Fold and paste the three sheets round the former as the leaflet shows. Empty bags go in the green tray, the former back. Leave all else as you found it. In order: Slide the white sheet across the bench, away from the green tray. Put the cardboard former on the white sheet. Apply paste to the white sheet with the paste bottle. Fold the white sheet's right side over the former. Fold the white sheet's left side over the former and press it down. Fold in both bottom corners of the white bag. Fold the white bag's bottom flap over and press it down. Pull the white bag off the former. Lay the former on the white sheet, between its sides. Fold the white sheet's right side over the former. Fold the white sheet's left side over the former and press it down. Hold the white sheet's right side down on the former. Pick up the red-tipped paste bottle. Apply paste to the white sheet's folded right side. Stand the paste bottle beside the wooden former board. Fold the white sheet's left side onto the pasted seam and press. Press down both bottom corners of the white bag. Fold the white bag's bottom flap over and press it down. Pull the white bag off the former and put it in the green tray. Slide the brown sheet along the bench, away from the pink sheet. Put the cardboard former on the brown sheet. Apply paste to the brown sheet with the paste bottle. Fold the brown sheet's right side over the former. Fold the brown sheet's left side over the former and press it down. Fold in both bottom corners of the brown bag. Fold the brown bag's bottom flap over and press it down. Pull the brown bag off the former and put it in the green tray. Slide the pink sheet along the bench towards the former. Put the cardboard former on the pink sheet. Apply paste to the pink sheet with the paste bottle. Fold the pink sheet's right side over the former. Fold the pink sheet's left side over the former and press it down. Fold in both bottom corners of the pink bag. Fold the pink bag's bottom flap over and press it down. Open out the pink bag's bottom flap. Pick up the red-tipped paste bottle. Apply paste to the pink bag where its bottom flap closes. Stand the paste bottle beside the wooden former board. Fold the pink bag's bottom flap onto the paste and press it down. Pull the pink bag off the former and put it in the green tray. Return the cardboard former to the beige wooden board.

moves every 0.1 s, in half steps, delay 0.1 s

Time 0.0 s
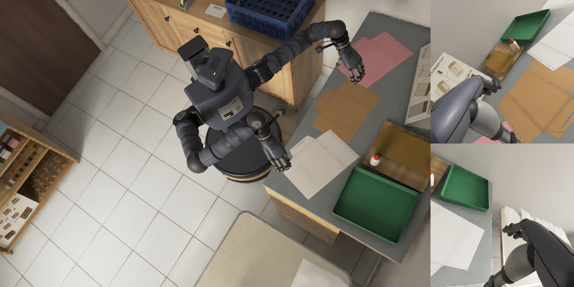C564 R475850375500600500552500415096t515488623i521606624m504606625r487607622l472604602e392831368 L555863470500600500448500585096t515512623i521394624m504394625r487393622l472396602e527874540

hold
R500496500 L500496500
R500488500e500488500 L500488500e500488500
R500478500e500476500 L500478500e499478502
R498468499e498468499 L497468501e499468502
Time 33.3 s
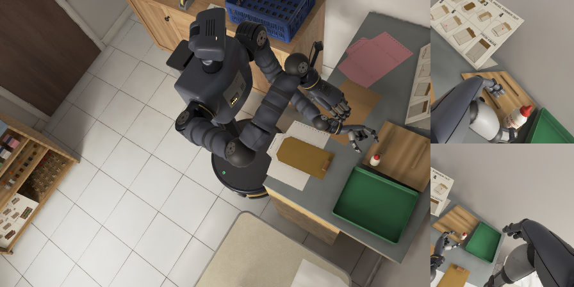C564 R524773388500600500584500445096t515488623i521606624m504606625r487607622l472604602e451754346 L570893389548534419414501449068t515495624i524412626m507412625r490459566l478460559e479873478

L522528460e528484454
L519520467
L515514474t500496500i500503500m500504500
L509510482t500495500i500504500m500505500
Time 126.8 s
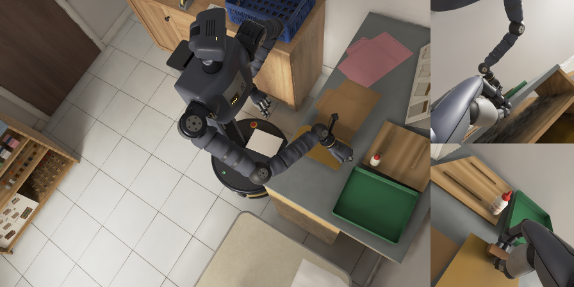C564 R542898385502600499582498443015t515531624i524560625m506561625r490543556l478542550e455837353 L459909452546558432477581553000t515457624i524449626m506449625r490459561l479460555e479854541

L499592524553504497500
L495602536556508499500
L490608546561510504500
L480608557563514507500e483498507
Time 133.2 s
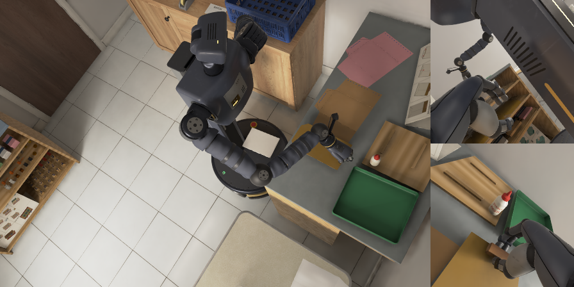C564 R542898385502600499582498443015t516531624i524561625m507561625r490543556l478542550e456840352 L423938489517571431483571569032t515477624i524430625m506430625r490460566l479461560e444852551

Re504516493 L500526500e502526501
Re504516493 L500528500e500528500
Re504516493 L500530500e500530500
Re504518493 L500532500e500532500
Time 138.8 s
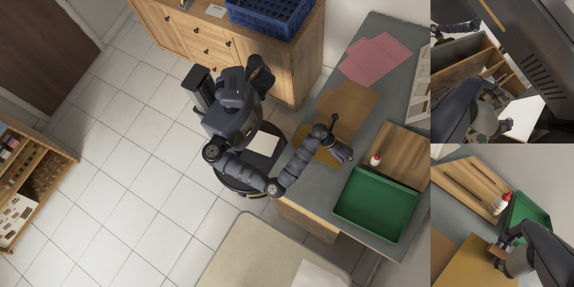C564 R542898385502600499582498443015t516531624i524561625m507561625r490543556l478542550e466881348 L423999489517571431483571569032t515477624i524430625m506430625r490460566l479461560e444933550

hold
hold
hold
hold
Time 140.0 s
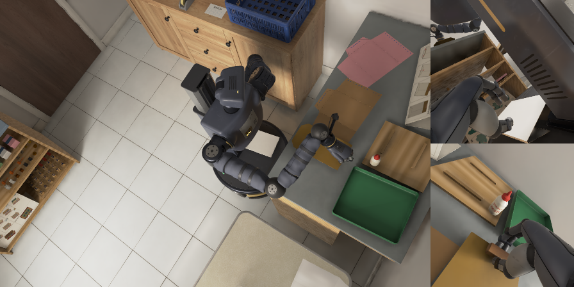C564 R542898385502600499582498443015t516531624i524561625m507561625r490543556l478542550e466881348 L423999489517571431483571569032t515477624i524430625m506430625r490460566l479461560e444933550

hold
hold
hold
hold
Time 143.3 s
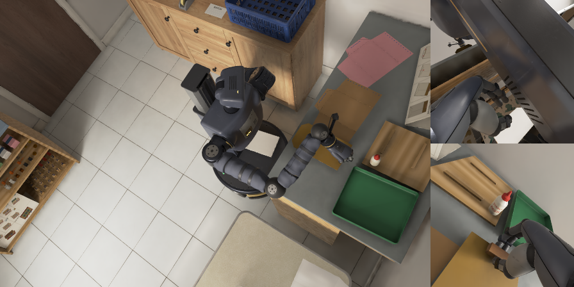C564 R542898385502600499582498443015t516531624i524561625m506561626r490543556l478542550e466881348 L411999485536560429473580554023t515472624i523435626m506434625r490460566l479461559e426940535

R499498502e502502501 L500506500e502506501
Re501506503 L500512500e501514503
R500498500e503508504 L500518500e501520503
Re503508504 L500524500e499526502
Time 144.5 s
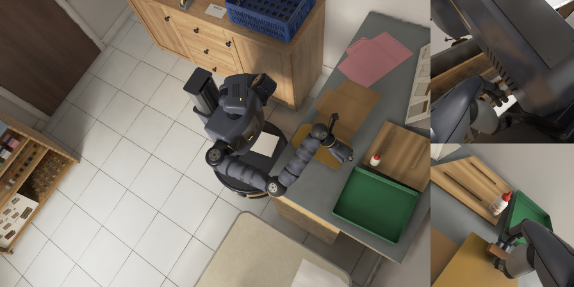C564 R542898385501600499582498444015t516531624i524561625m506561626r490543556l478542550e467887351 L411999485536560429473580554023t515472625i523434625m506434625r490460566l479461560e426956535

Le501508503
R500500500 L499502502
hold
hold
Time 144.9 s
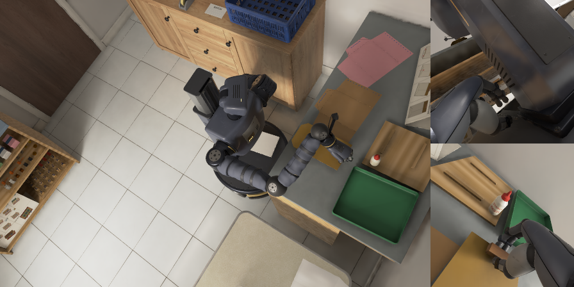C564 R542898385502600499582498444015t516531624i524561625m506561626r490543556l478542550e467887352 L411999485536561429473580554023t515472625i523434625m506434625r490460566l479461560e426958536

hold
hold
hold
hold
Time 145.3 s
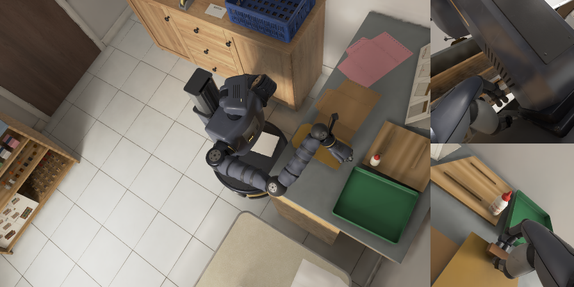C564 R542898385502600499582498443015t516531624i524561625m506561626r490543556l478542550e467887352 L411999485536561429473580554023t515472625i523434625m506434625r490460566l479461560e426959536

hold
hold
hold
hold
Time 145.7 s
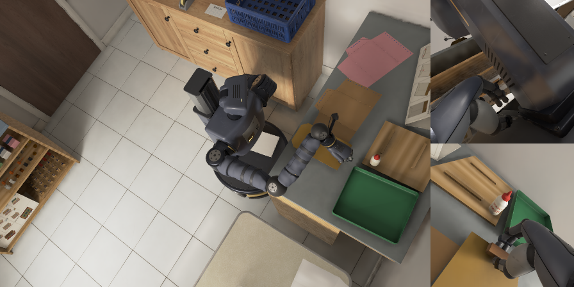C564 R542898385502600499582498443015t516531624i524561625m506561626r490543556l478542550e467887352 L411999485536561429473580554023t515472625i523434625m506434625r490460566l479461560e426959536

hold
Rt501518494m500492496
hold
hold
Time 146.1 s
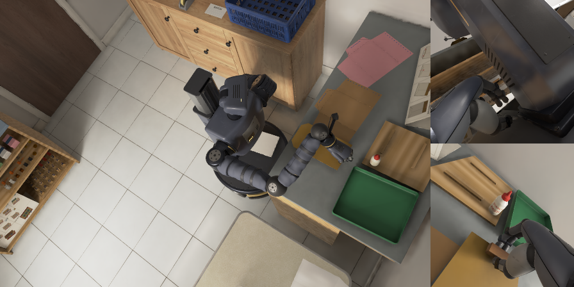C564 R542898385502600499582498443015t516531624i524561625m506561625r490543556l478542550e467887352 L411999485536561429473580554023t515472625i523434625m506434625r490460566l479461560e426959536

hold
L507498490
L513496482498500499500
L519496480
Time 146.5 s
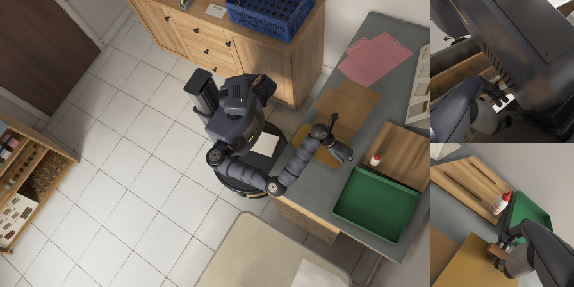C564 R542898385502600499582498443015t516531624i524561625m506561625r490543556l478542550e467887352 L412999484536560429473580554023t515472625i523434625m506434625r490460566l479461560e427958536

L521496481
L520498483
L520500488
L518500491
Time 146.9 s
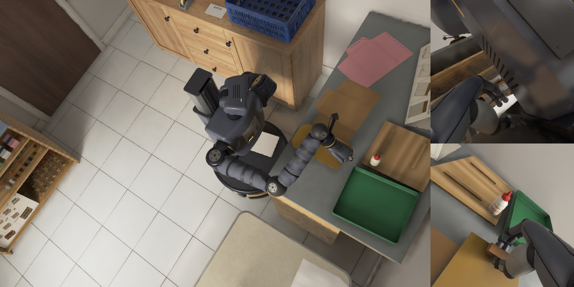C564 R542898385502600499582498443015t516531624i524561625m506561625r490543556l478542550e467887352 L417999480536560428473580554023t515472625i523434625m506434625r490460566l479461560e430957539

L513500491
L507500495
hold
hold
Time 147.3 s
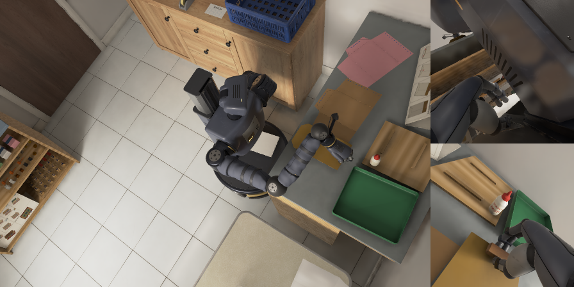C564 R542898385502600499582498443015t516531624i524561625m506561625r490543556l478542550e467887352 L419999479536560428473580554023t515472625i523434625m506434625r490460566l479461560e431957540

Lt500494500i500505500m500505500
hold
Lt500494500i500505500m500505500
Lt500494500i500506500m500505500
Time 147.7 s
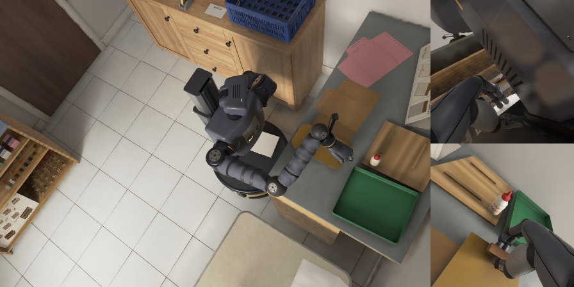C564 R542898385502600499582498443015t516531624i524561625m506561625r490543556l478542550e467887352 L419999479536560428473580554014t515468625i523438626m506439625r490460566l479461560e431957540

Lt500495500i500505500m500505500
Lt500500499i500506500m500501500
Lt500496498i500502499m500504498
Lt501489497i499504498m500506497r500500498l500500499
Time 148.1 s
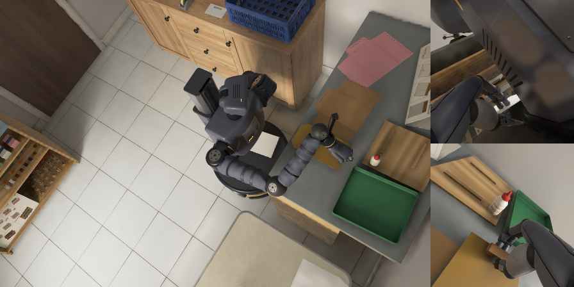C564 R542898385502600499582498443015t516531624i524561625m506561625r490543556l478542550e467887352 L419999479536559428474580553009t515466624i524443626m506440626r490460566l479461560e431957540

Lt502484495i499506497m500508496r500500497l501500497
Lt502484495i498508497m499510496
Lt501488496m499512495r500500497l501499497
Lt500491497r500500497l501500497
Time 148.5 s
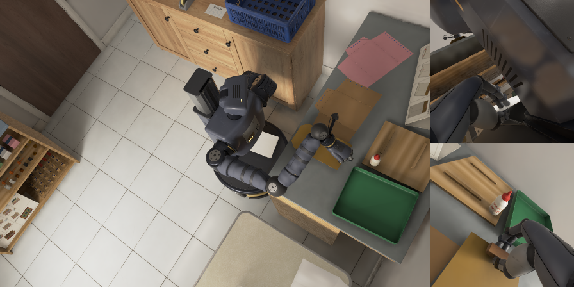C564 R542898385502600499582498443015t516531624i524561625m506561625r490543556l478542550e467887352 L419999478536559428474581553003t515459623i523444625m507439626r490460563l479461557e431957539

Lt501491497l500500498
Lm499513494r500500497l500500498
hold
Lr500499497l500499498
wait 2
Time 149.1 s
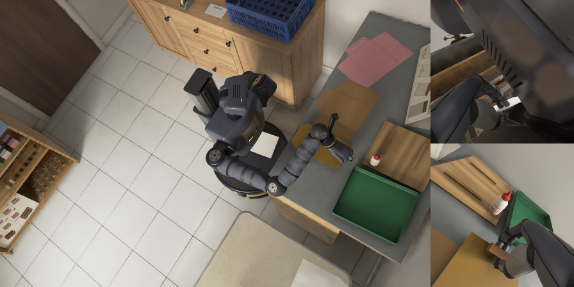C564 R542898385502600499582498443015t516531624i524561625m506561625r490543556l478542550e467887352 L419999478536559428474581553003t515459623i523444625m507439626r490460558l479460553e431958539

Lm498514494r500499498l500499499
hold
L502500501
L506492501m500512495r499499499l500499499
L511482501t503492498m500513494r499498499
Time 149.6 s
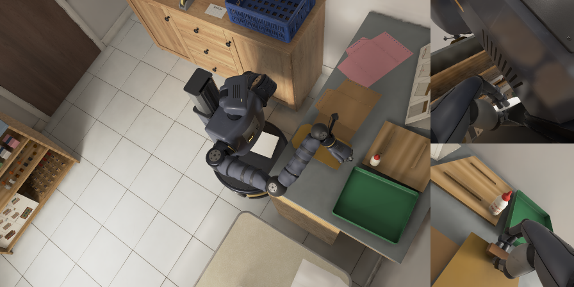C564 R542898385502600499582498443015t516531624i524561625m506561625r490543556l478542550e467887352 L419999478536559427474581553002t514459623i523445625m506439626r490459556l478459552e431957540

L513472502
L513464502
L515454501t502491497
L517450502
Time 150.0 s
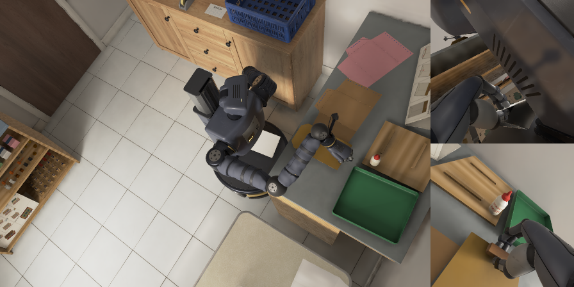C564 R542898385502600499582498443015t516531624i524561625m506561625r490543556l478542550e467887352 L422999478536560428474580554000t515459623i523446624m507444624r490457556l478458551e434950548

L519448503t502490497m499506498
L517452502t501492498i500504499m499503499
L515458501t501495498i500503499m499501500
L511470501
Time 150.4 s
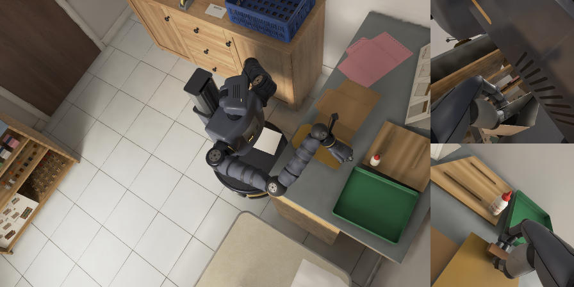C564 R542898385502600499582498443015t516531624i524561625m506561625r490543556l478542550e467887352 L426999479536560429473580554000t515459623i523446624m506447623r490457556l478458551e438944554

L504486500t501493498i499505499
hold
hold
Lm500502499
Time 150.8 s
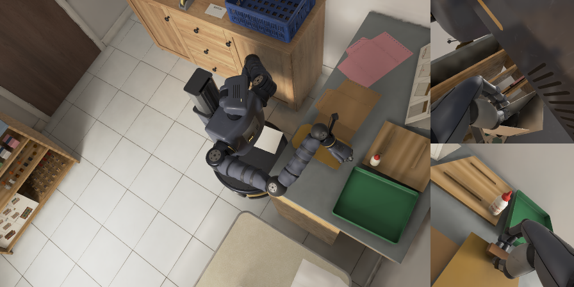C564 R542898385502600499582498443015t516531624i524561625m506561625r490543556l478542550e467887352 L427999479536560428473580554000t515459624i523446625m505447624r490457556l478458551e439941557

Lt500492497
Lm500502500
L505496503
L518490504e520494510
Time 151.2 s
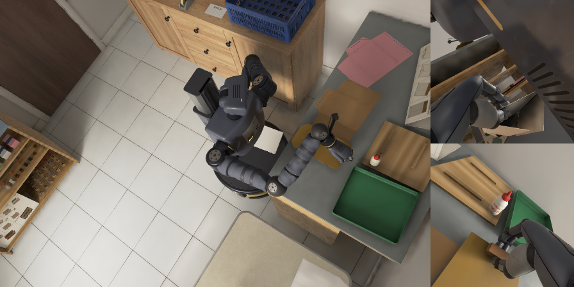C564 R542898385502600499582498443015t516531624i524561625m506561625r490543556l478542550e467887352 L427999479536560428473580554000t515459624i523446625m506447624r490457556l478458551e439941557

L529484505e538490514
L535478506e546488516
L535478506e544486515
L500500500
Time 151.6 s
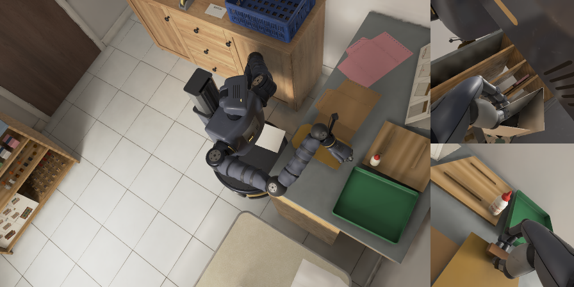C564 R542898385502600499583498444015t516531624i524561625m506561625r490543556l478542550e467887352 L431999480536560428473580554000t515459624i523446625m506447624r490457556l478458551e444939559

hold
hold
Li499505498
hold
hold
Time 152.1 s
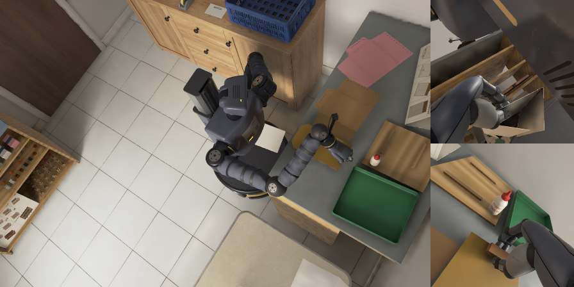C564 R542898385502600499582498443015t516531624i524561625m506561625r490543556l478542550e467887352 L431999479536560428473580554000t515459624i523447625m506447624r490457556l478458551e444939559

L502502501
R501500503e499496497 Le496498494
Re498492495 Le493494487
Re499490493 Le490490484
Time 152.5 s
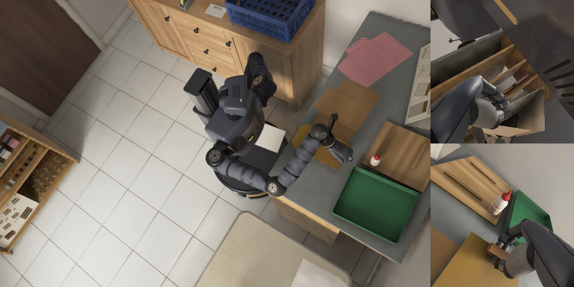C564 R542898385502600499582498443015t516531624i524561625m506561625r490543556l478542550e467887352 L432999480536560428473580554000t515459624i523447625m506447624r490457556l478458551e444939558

R499502497e497490492 Le488490483
Re497488492 Le489490481
Re497486492 Le490490479
Re496486494 Le490490479
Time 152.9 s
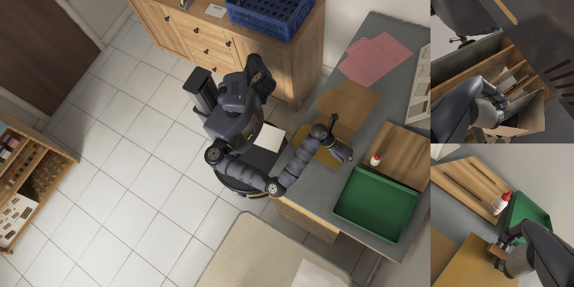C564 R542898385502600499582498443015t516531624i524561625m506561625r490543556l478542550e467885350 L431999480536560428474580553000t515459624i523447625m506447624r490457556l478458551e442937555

Re498488495 Lt499492497i499505498m501501500e492490480
R500500500e498488495 L501498498e493490483
R500498500e497490496 Le496492487
Re497494496
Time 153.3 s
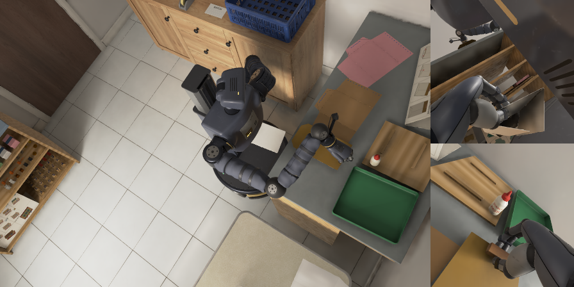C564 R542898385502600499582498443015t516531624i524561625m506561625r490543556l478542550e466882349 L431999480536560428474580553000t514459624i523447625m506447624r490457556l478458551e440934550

hold
hold
hold
hold
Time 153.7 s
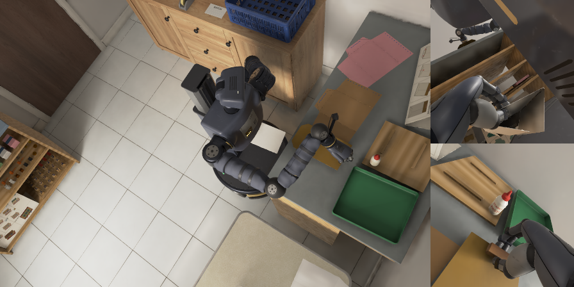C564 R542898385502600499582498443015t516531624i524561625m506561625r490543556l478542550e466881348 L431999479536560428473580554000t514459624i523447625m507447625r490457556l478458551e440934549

hold
hold
L500496500
Re500498500 L500494500e498494499
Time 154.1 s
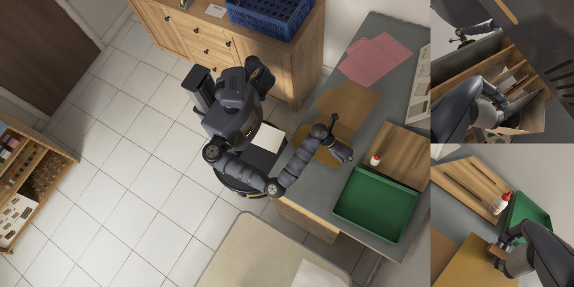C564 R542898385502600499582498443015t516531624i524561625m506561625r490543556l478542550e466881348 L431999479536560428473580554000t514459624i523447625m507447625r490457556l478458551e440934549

R500500500 L500492500e499490497
L498488499e499488497
Re499496497 L498486499e500486500
Re499494497 L500482500e500484500
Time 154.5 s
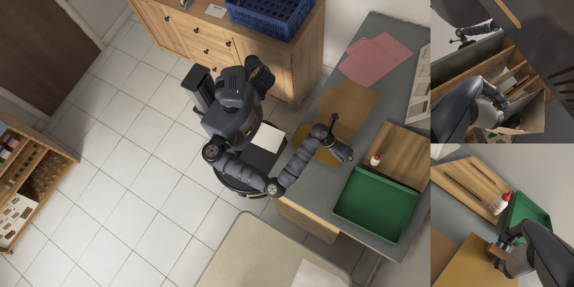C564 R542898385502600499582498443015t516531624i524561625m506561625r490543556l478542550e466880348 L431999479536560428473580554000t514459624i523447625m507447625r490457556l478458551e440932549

Re497492496 L500480500e500480500
Re497492496 L500478500e498478499
Re497492496 L500476500e498476499
Re497490496 L500472500e500474500
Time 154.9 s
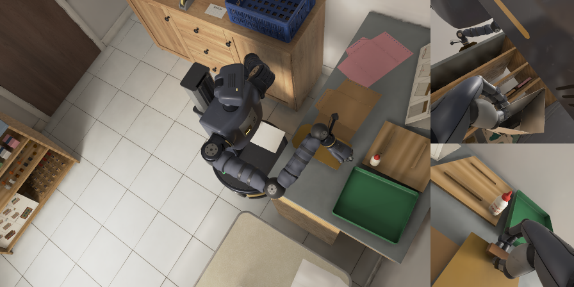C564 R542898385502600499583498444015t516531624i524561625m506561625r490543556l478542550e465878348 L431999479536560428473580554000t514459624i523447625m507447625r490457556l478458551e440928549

Re496488496 L500470500e500470500
Re496486496 L499468502e500468500
R500502500e496486496 L500466500e501468498
Re495486497 L500466500e501466498
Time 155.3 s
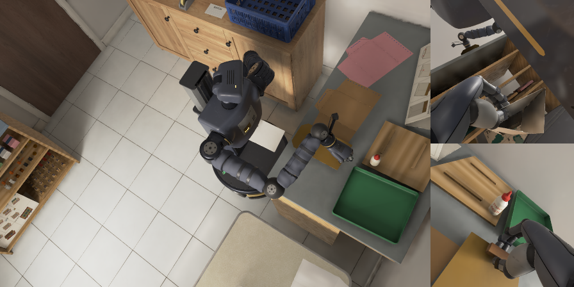C564 R542898385502600499583498444015t516531624i524561625m506561625r490543556l478542550e465876347 L431998480536560428473580554000t514459624i523447625m507447625r490457556l478458551e440921550

Re495484497 L500464500e498464499
Re495482497 L500460500t501491497e498462499
Re495482497 L500458500e500460500
Re495482497 L500458500e500460500
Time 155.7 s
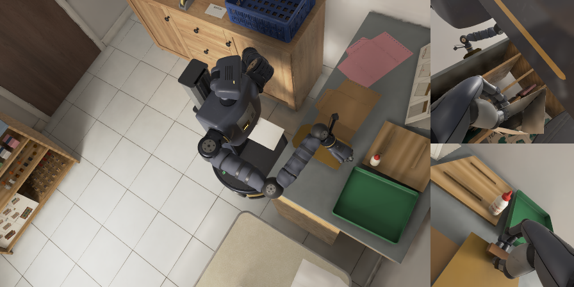C564 R542898385502600499582498443015t516531624i524561625m506561625r490543556l478542550e464872346 L431990479536560428473580554000t514459624i523447625m507447625r490457556l478458551e440913549

Re494482499 L500458500e500458500
Re494480499 L500456500e500458500
Re494480499 L500456500e499456502
Re494480499 L500456500e501456503
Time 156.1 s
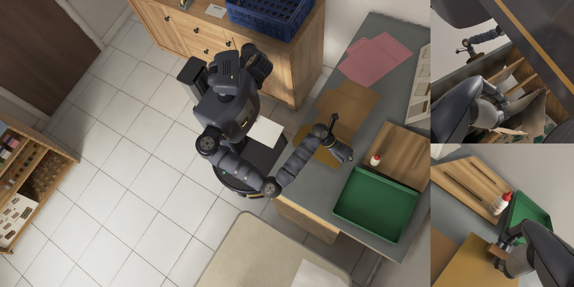C564 R542898385502600499582498443015t516531624i524561625m506561625r490543556l478542550e462868346 L431980480536560428473580554000t514459624i523447625m507447625r490457556l478458551e440903550

Re494480499 L500454500e501456503
Re493480501 L500454500e501456503
Re493480501 L500454500e501456503
Re493480501 L500456500e501458503
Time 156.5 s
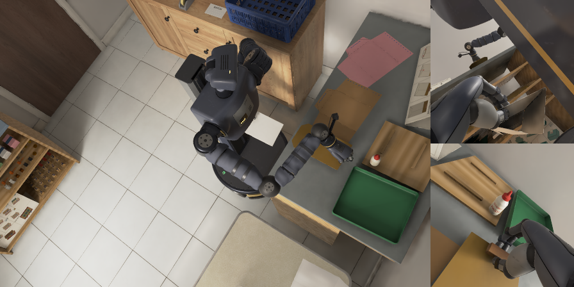C564 R542899385501600499582498443015t516531624i524561625m506561625r490543556l478542550e461863346 L431970479536560428473580554000t514459624i523447625m507447625r490457556l478458551e440893550

Re495480502 L500460500e500462500
Re495480502 L500460500e500462500
Re495480502 L500462500e499462497
Re494478504 L500460500e499460497
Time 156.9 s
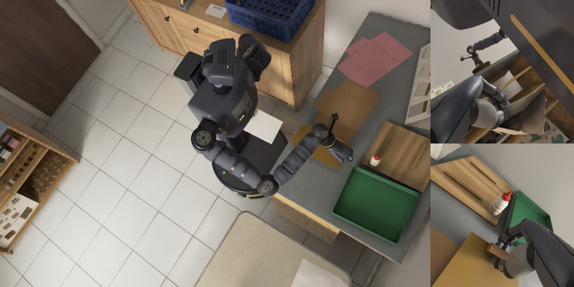C564 R542899385501600499583498444015t516531624i524561625m506561625r490543556l478542550e459858347 L431960480536560428473580554000t514459624i523447625m507447625r490457556l478458551e440882551

Re494476504 L500458500e499460497
Re494476504 L498458499e498458499
Re494478504 L498460499e498460499
Re496478504 L500460500e500462500
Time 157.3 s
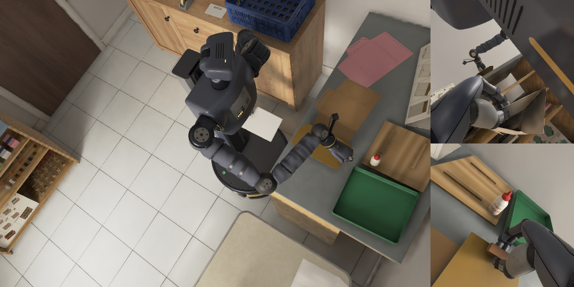C564 R542898385502600499582498443015t516531624i524561625m506561625r490543556l478542550e458853348 L431950479536560428473580554000t514459624i523447625m507447625r490457556l478458551e440873550

Re496478504 L500462500e501462498
Re495478506 L500464500e499464497
Re495478506 L500466500e498464495
R498498499e495476506 L500468500e498466495
